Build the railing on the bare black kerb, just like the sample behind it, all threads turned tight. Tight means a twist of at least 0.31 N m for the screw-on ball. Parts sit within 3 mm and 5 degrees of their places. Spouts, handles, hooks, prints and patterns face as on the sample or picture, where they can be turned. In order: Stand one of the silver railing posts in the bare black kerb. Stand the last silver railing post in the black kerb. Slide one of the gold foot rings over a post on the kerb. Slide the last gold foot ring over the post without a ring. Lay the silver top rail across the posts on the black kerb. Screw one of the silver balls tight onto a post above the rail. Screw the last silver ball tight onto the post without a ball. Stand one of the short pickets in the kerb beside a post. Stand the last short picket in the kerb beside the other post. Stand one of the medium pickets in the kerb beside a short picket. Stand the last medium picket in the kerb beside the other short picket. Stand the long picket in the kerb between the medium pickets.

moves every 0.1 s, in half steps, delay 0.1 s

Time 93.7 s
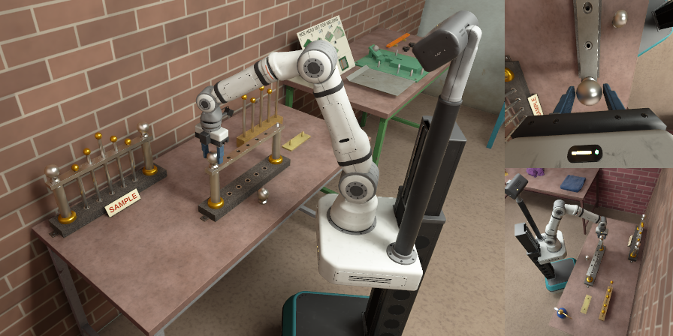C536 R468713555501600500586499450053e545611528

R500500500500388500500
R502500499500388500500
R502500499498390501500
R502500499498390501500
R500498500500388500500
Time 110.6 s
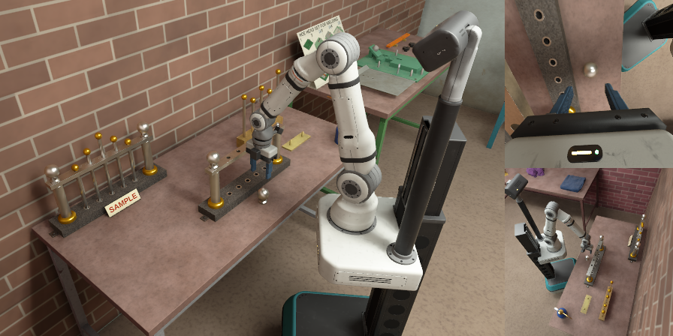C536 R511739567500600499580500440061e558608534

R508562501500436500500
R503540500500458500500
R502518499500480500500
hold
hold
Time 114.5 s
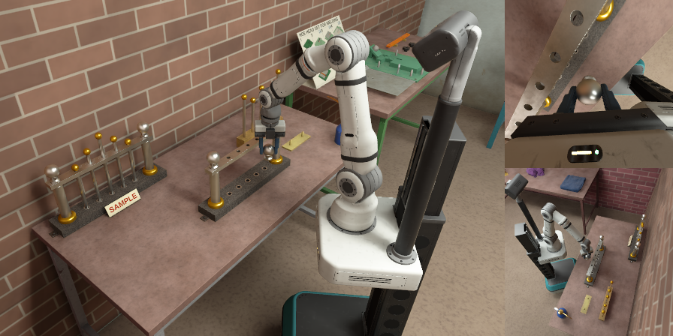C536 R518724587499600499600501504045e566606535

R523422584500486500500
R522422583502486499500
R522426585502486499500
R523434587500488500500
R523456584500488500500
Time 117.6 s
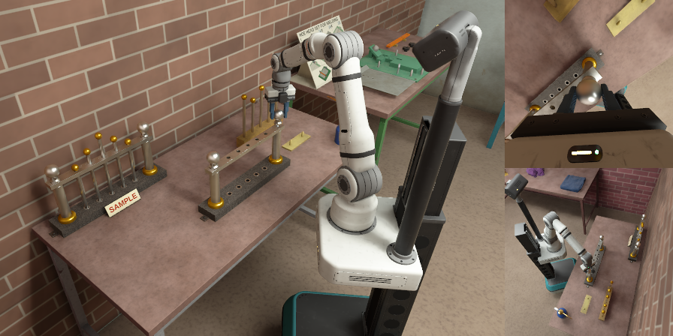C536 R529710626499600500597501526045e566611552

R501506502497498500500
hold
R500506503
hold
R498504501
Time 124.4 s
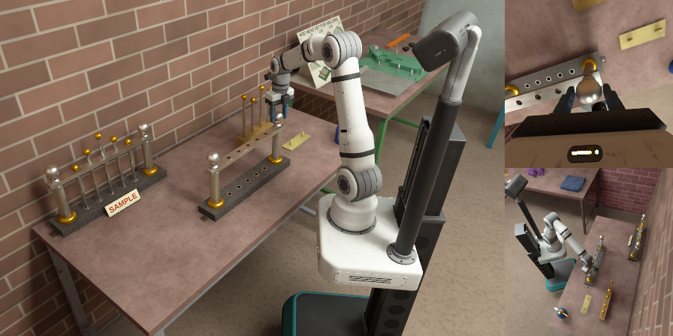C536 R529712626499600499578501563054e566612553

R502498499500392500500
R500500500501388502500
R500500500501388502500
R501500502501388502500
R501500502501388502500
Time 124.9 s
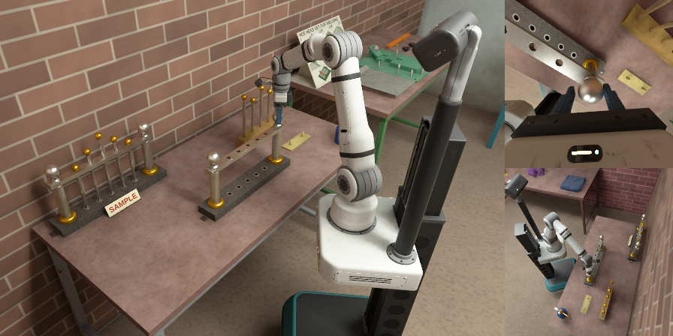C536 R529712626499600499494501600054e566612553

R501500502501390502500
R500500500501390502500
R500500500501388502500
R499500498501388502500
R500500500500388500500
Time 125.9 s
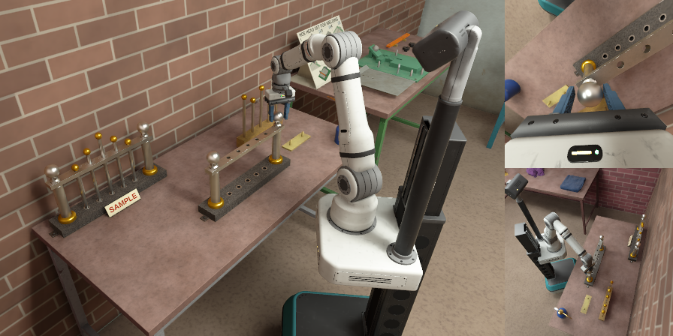C536 R529712627499600499411499455054e566612553

R498498501501390502500
R500498500500388500500
R500500500500388500500
R500500500501388502500
R499500498501388502500
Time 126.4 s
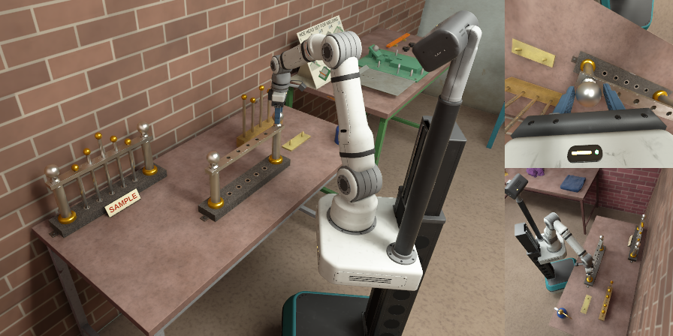C536 R529712627499600498489498401054e566612554

R499500498501388502500
R500500500501390502500
R498500501501390502500
R500500500501388502500
R499500498501388502500
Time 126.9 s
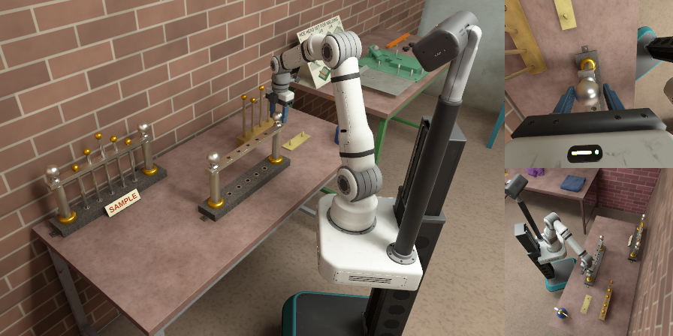C536 R528712627499600498576500436054e566612554

R500500500501388502500
R500498500501388502500
R502500499501398502500
R502500499501438502500
R500500500501476502500
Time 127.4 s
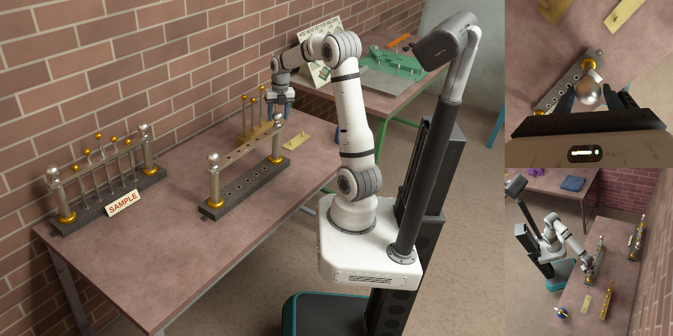C536 R528712626499600499597501523054e566612553

hold
hold
R500500500500502500485
hold
hold
hold
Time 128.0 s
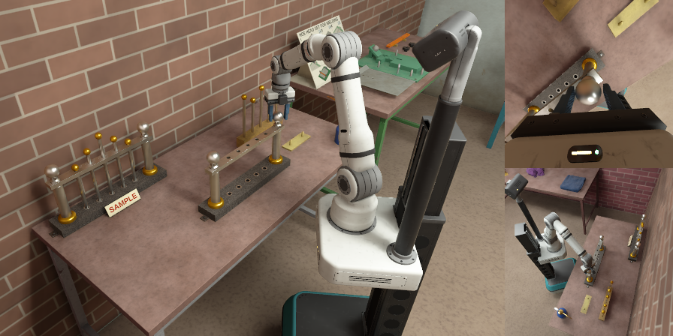C536 R528712627498600499596502527050e566612553

hold
hold
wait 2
R503498500500510500500
R503500500499548498500
R503500500499588498500
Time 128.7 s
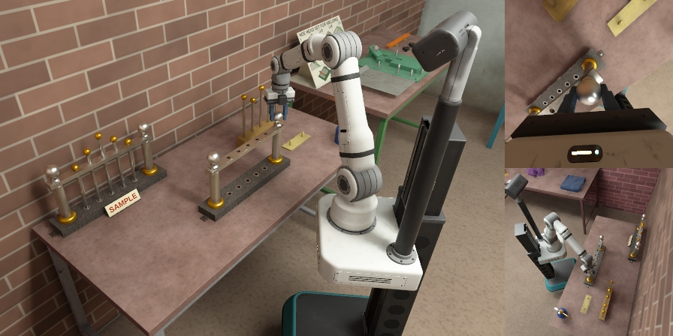C536 R528712627498600499598502522043e566612553

R503500500499608498500
R503500500498612497500
R504500502498612497500
R504500502498614497500
R506500501496614498500
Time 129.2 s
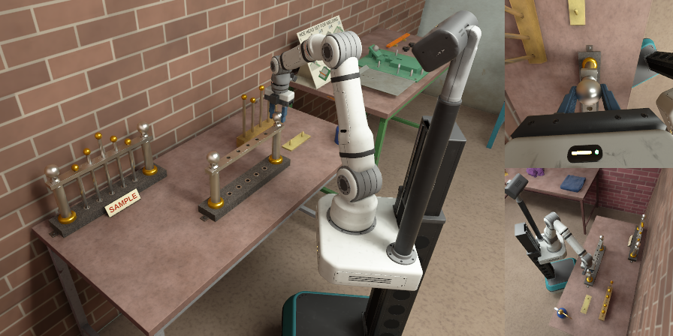C536 R528712627498600500575502434043e566612553

R506500501496612498500
R507500500495612496500
R507500500493614497500
R509500499494614499500
R509500499494614499500
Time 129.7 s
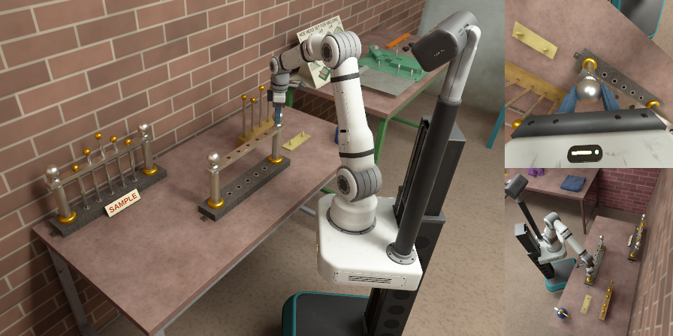C536 R527712627499600501486501401043e566612553

R508500497494612499500
R508500497494612502500
R509500496496614501500
R508500494496614501500
R508500494496614501500
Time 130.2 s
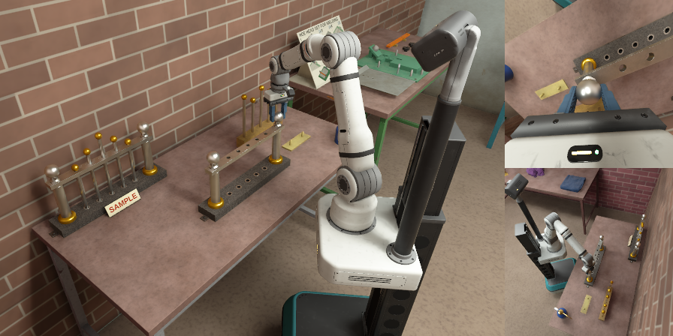C536 R528713628500600500410500457043e565612553

R507500495497612502500
R505500494497612502500
R505500494498614501500
R505500494497614500500
R505500494497614500500
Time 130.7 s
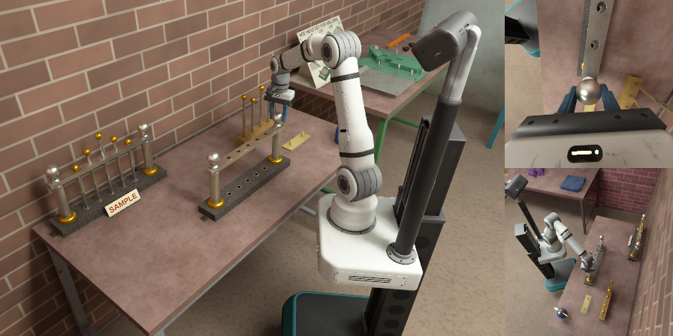C536 R528713628499600500415499552043e566612554

R503500493497612500500
R503500493497612500500
R503500493497612500500
R501500494496614498500
R501500494494614499500
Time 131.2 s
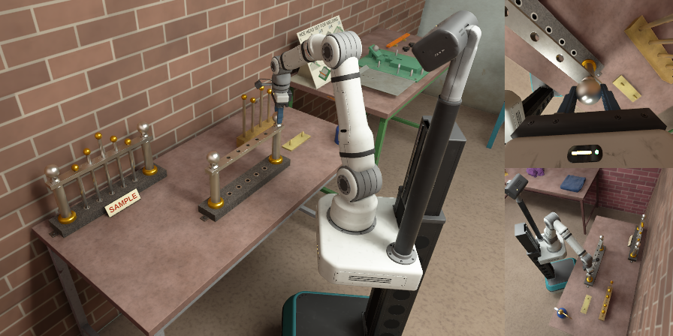C536 R528713627499600500496500600043e566612553

R501500494496614501500
R500500497496612501500
R500500497496602501500
R500500497496564501500
R502500499497526502500
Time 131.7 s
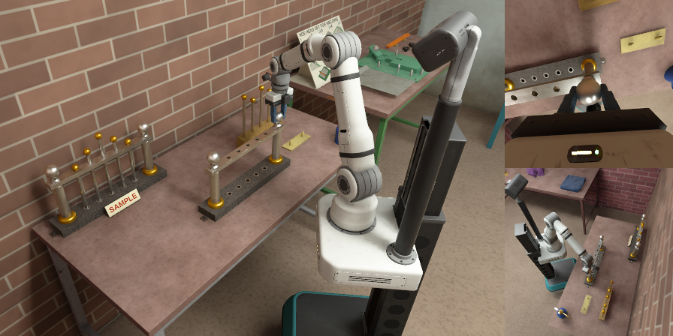C536 R528713627500600500578500563043e566612553

hold
hold
R500500500500500500500
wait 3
R502500499500500500510
hold
hold
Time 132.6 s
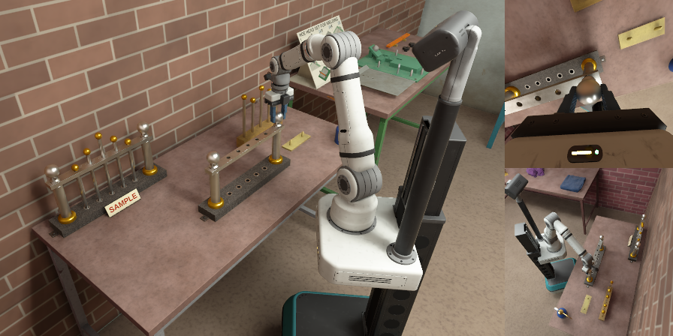C536 R528713627500600499581500559043e565612553

hold
R498498501500496500500
R500498500500462503500
R500500500500420503500
R502500499500394503500
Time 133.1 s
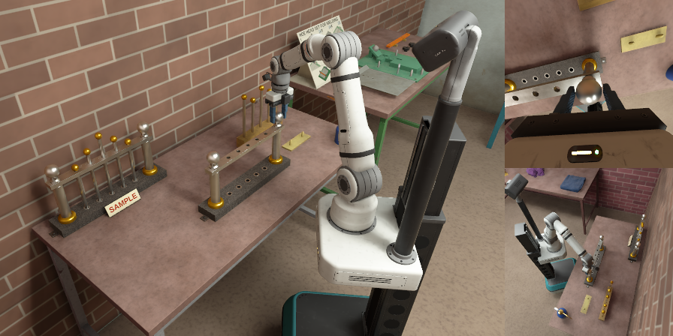C536 R528713627499600499569501572053e566612553

R500500500501388502500
R501500502501388502500
R501500502501388502500
R501500502501390502500
R500500500501390502500
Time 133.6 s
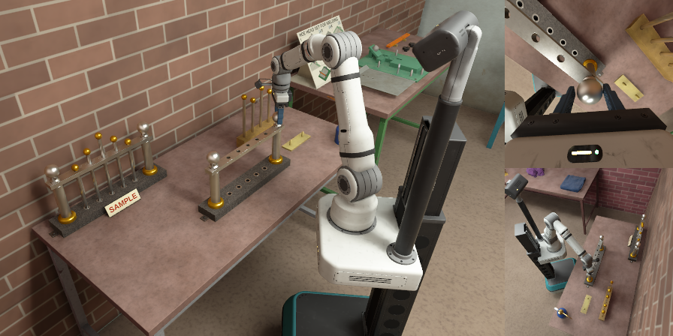C536 R529713627499600499478501598053e566612554

R500500500503388500500
R500500500503388500500
R500498503500388500500
R500498503500388500500
R500500503501388502500
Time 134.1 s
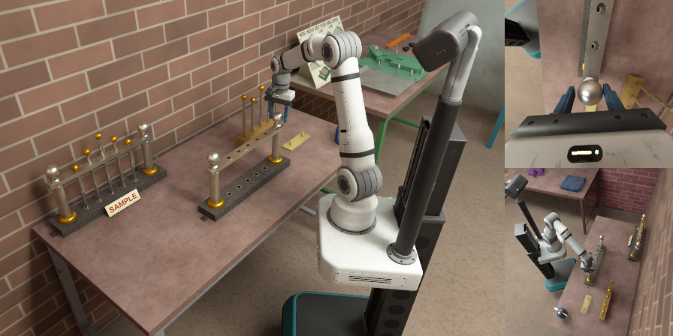C536 R529713627499600499407499536053e566612554

R500500500501390502500
R500500500501390502500
R498500501501388502500
R498500501501388502500
R499500498501388502500
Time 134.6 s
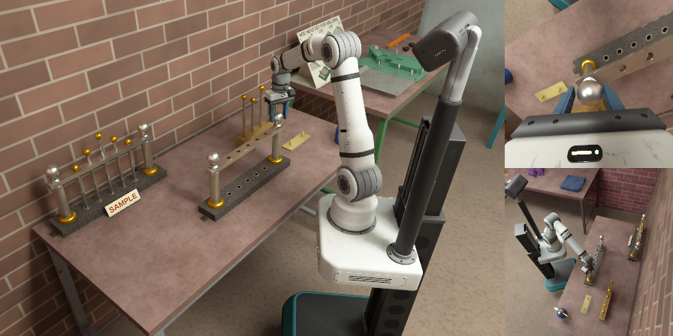C536 R528713627498600499419498442053e566612554

R499500498503388500500
R500500500503388500500
R498498501500388500500
R498500501500390500500
R499500498501390502500
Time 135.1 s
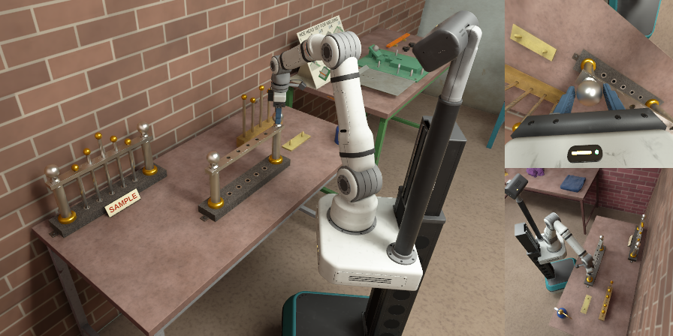C536 R528713627499600498504499400053e565612554

R500500497501388502500
R500498500501388502500
R498500501501388502500
R500500500501388502500
R502500499501388502500
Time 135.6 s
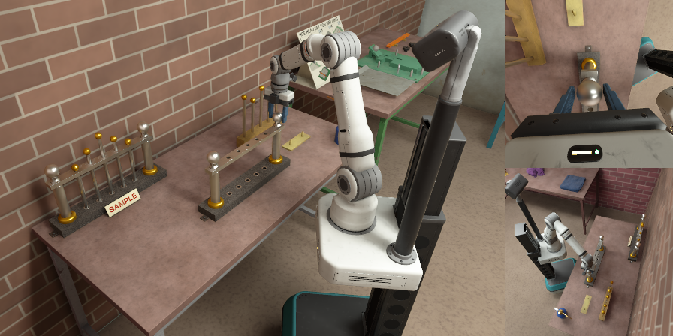C536 R528713627499600499586500448053e565613554

R500500500501390502500
R500500500501394502500
R500500500501428502500
hold
R500500500500494500500
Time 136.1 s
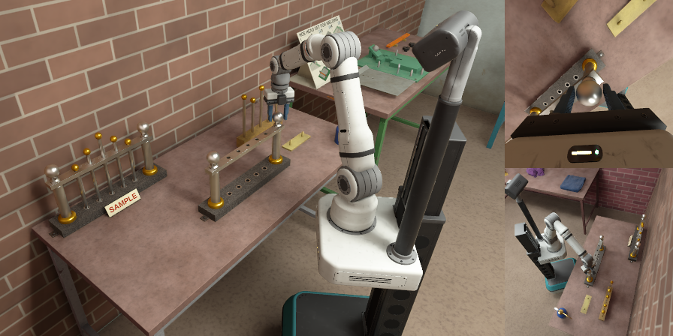C536 R528713627499600499597502526053e565612554

hold
hold
R500498500500502500486
hold
hold
hold
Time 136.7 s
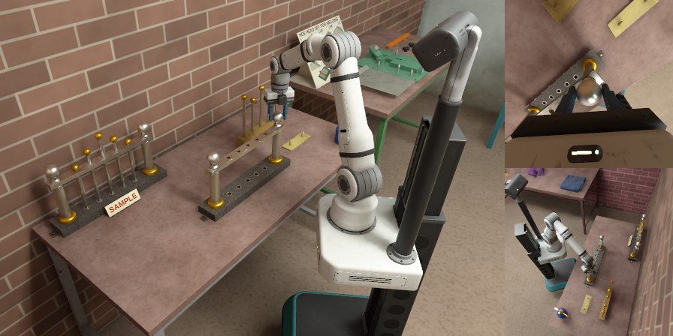C536 R528713627499600499596501526046e565612554

hold
hold
R500500500500504500500
R500500500500538500500
R500500500500580500500
R500500500499606498500
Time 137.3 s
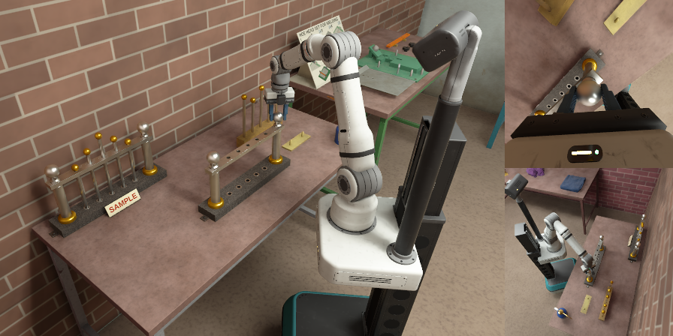C536 R528713627499600499600501509045e565612554

R500500500499612498500
R498500501499612498500
R498500501498612497500
R498500501498612497500
R498500501496610498500
